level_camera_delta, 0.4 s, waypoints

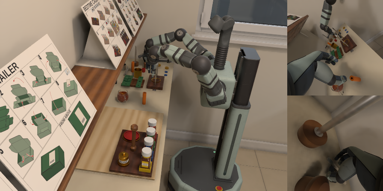R 76 974 2169, 19 98 6, -33 0 95, 12, tips 14 22 91, 14 57 91, 5 37 62, -8 34 55. L 90 766 1567, -1 100 0, 18 1 -98, 46, tips 13 -10 104, 20 -69 106, 5 -69 105, -9 -34 55. Base. Camera 977, 3 51 86, 100 -6 0

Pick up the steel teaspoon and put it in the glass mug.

R500507500500500500499t500502500i500498501m500500500r500500500 L500500500500500500501t500500500i500500500m500500500r500500500 B500500500
